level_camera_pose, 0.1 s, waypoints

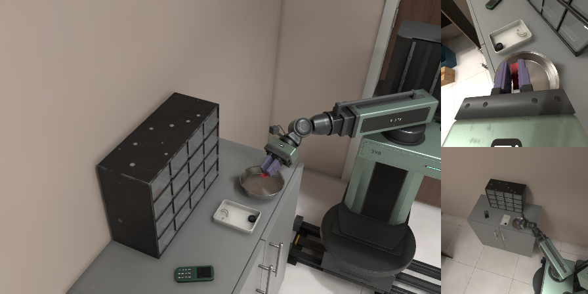R 163 940 1058, -62 44 -65, -72 0 69, 16. Base. Camera 1035, 1 63 78, 100 -1 0
R541735514438544435428500569016 B500500500

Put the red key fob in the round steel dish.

R541737514440549437428500569000
